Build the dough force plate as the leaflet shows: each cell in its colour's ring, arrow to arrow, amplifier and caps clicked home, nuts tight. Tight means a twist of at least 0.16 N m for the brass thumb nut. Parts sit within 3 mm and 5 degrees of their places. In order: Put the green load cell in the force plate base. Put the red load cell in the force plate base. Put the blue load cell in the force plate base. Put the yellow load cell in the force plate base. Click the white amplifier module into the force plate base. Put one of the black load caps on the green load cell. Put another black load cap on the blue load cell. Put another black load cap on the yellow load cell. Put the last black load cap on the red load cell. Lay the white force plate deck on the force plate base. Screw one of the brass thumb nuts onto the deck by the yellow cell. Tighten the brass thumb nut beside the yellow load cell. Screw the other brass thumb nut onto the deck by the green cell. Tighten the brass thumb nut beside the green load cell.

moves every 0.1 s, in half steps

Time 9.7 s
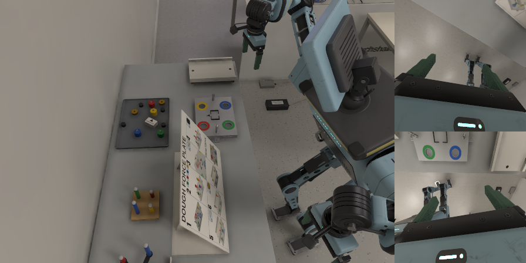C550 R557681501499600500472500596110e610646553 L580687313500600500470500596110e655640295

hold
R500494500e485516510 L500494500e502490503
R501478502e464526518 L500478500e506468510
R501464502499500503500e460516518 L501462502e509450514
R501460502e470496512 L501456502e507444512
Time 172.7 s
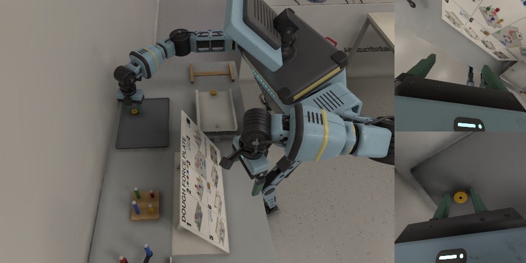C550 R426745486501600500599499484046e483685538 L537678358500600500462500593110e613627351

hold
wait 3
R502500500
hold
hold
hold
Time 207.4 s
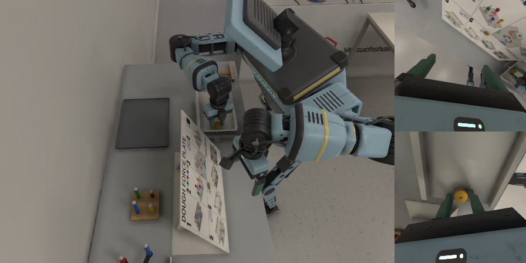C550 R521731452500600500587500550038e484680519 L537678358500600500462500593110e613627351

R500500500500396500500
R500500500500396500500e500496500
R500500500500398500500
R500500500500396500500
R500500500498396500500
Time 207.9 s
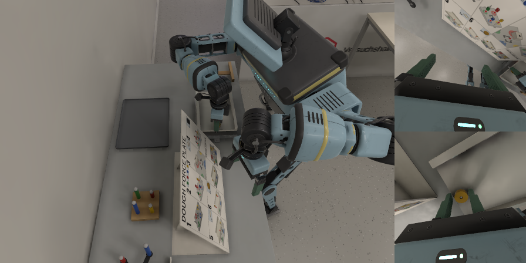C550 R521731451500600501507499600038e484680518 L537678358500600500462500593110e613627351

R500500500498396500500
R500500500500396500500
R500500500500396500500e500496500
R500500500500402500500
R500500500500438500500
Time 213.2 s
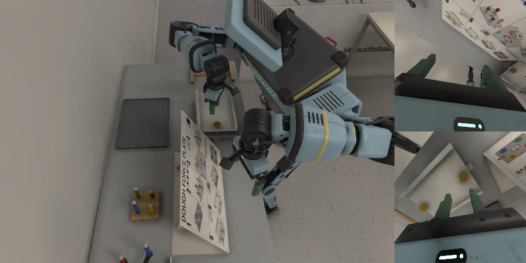C550 R518712458500600500461500408042e484667526 L537678358500600500462500593110e613627351

R461434575
R457440580e514460597
R457444582502500502500e520458600
R461446577e523470590
R469458562e520484566
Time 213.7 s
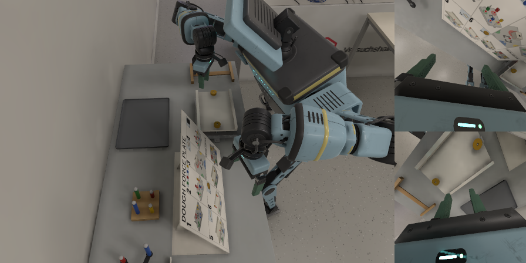C550 R508695479500600500461500408042e488658551 L537678358500600500462500593110e613627351

R477472543e516490548
R488486522e511488527
Re505492507
R500500500
hold
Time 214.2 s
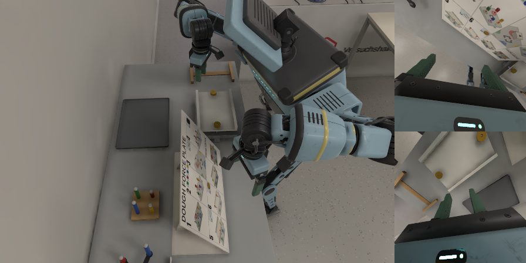C550 R505691485500600501462501408042e490656558 L537678358500600500462500593110e613627351

hold
hold
hold
hold
hold
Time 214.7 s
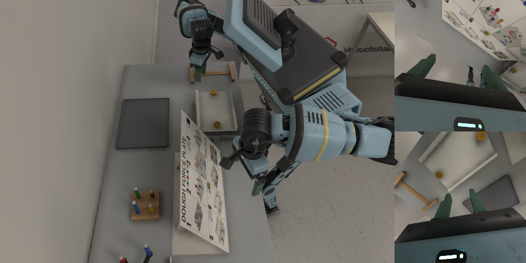C550 R505691485500600501461501408042e490656558 L537678358500600500462500593110e613627351

hold
hold
hold
hold
hold
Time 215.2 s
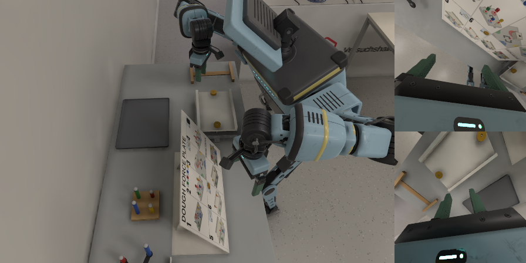C550 R505691485500600501461501408042e490656557 L537678358500600500462500593110e613627351

done
